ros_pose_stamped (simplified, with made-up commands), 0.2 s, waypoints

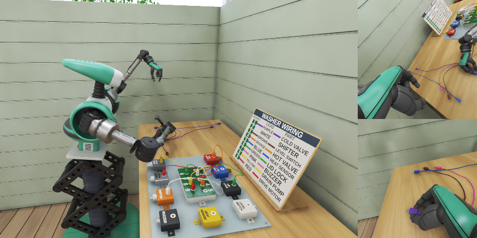R 371 132 13, -64 30 -71, 43 90 0, 1, tips 16 34 124, 16 58 126, 7 44 71, -10 40 63, -21 40 57. L 423 386 380, 0 -1 -100, -85 52 0, 16, tips 15 -25 124, 16 -68 125, 7 -43 74, -10 -40 65, -21 -39 60. Base. Camera 298 -1207 594, 17 93 -32, 98 -18 0
right_pose: {position: {x: 0.3713, y: 0.1320, z: 0.0129}, orientation: {x: -0.204, y: -0.903, z: -0.081, w: 0.371}}
right_gripper: {position: 0.0013}
right_thumb: {thumb_x: 0.0163, thumb_y: 0.0344, thumb_z: 0.1242}
right_index: {index_x: 0.0165, index_y: 0.0577, index_z: 0.1256}
right_middle: {middle_x: 0.0065, middle_y: 0.0437, middle_z: 0.0706}
right_ring: {ring_x: -0.0098, ring_y: 0.0404, ring_z: 0.0628}
right_little: {little_x: -0.0210, little_y: 0.0397, little_z: 0.0566}
left_pose: {position: {x: 0.4227, y: 0.3861, z: 0.3797}, orientation: {x: 0.488, y: -0.873, z: 0.003, w: 0.003}}
left_gripper: {position: 0.0158}
left_thumb: {thumb_x: 0.0152, thumb_y: -0.0251, thumb_z: 0.1241}
left_index: {index_x: 0.0155, index_y: -0.0683, index_z: 0.1251}
left_middle: {middle_x: 0.0065, middle_y: -0.0434, middle_z: 0.0739}
left_ring: {ring_x: -0.0095, ring_y: -0.0402, ring_z: 0.0655}
left_little: {little_x: -0.0214, little_y: -0.0389, little_z: 0.0599}
base: {forward: 0.0000, left: 0.0000, turn_left: 0.000}

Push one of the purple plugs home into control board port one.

right_pose: {position: {x: 0.3715, y: 0.1323, z: 0.0166}, orientation: {x: -0.206, y: -0.901, z: -0.087, w: 0.371}}
right_gripper: {position: 0.0000}
right_thumb: {thumb_x: 0.0170, thumb_y: 0.0522, thumb_z: 0.1177}
right_index: {index_x: 0.0189, index_y: 0.0411, index_z: 0.1189}
right_middle: {middle_x: 0.0065, middle_y: 0.0437, middle_z: 0.0683}
right_ring: {ring_x: -0.0098, ring_y: 0.0404, ring_z: 0.0604}
right_little: {little_x: -0.0201, little_y: 0.0402, little_z: 0.0543}
left_pose: {position: {x: 0.4229, y: 0.3862, z: 0.3796}, orientation: {x: 0.488, y: -0.873, z: 0.003, w: 0.003}}
left_gripper: {position: 0.0154}
left_thumb: {thumb_x: 0.0157, thumb_y: -0.0259, thumb_z: 0.1244}
left_index: {index_x: 0.0152, index_y: -0.0688, index_z: 0.1251}
left_ring: {ring_x: -0.0095, ring_y: -0.0402, ring_z: 0.0652}
left_little: {little_x: -0.0212, little_y: -0.0389, little_z: 0.0600}
base: {forward: 0.0001, left: 0.0000, turn_left: 0.000}
